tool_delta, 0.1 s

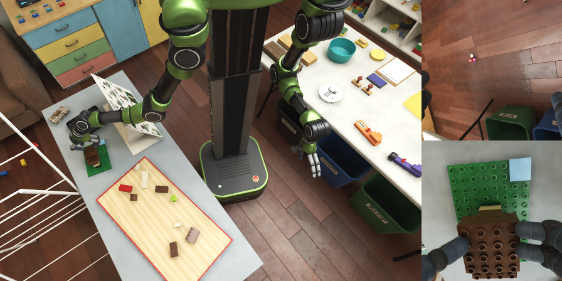R -683 1235 632, -3 100 -1, 92 3 40, 44, tips 0 -31 129, 12 30 130, -12 30 130. L 409 1155 482, 14 84 -53, -21 55 81, 126, tips 0 75 145, 12 -74 147, -12 -73 147. Base. Camera 2107, -3 88 47, 100 3 0

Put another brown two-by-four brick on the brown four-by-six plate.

R499503516499499500485t500523488i500482493m500482493 L502500499500500500500 B500500500
